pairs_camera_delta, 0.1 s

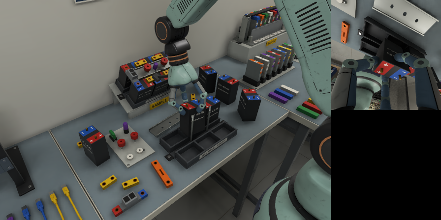R 76 -4 755, 23 91 36, 80 -38 46, 44, tips 0 -25 144, 29 14 145, -29 14 146. Base. Camera 584, -1 -79 -62

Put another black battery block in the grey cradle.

position x=+2 y=+4 z=+0 rotation rx=+0.0 ry=+0.6 rz=-0.8 grip=-15 thumb thumb_x=+0 thumb_y=+17 thumb_z=-8 index index_x=-41 index_y=-15 index_z=-26 middle middle_x=+43 middle_y=-17 middle_z=-27
